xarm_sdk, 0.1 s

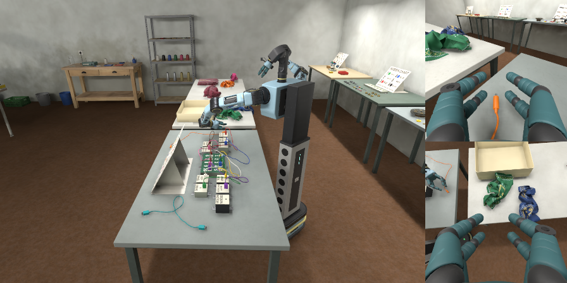R 570 -361 424, 40 40 -82, 71 -71 0, 40, tips 19 -28 131, 19 28 131, -19 28 131, -19 -28 131. L 501 157 73, -3 -94 -34, -100 3 0, 31, tips 19 24 131, 19 -23 131, -19 -24 131, -19 24 131. Base. Camera -1068 1482 888, 72 -55 -43, -62 -79 -2
right.set_servo_cartesian([569.9, -361.3, 423.7, -179.8, -34.4, 44.9])
right.set_gripper_position(304)
right.move_thumb(18.6, -28.1, 130.9)
right.move_index(18.6, 28.1, 130.9)
right.move_middle(-18.6, 28.1, 131.2)
right.move_ring(-18.6, -27.8, 131.4)
left.set_servo_cartesian([501.1, 157.2, 72.5, 179.9, -70.0, -91.6])
left.set_gripper_position(237)
left.move_thumb(18.6, 23.9, 131.1)
left.move_index(18.6, -23.4, 131.3)
left.move_middle(-18.6, -23.7, 131.0)
left.move_ring(-18.6, 23.8, 130.9)
base.move(0.0, 0.0, 0.0)

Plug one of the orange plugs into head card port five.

right.set_gripper_position(305)
right.move_index(18.6, 28.2, 130.8)
right.move_middle(-18.6, 28.3, 131.2)
right.move_ring(-18.6, -27.9, 131.4)
left.set_servo_cartesian([500.6, 158.3, 58.9, 179.8, -69.9, -91.0])
left.set_gripper_position(238)
left.move_thumb(18.6, 23.8, 131.6)
left.move_index(18.6, -24.5, 131.3)
left.move_middle(-18.6, -23.6, 131.1)
left.move_ring(-18.6, 24.2, 131.0)
base.move(0.0, 0.1, 0.0)
